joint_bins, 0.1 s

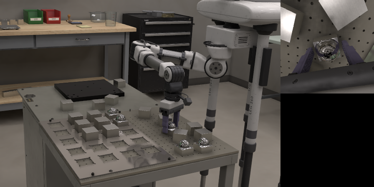R joints 37 98 -89 127 -84 85 -25, 581 177 24, 1 1 -100, 90 44 1, 66. Torso joints 541. Base. Camera 1393 1458 619, -44 -85 -29, -89 45 4

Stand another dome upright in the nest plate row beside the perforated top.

127 128 128 128 128 128 128 96 128 128 128 128
